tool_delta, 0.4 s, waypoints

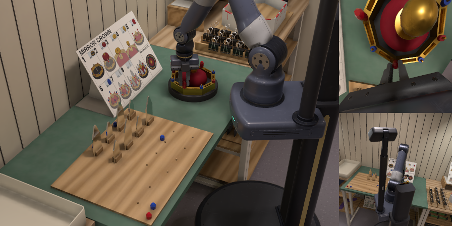R 55 1034 1645, 1 100 0, 100 -1 8, 17. Base. Camera 1119, 0 59 81, 100 1 0

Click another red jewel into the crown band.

R500501510501500500483
